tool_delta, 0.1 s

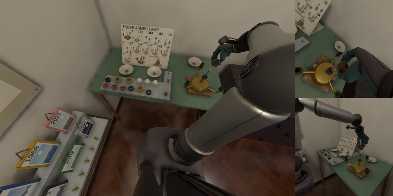R 406 400 480, 1 100 -3, 9 2 100, 34, tips 15 21 124, 23 70 125, 6 71 125, -10 43 56, -22 42 51. Base. Camera 1427, 0 87 50, 100 0 0

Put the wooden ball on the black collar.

R501500510501499500485t500510498i499496499m500495499r500500500l500500500 B500500500
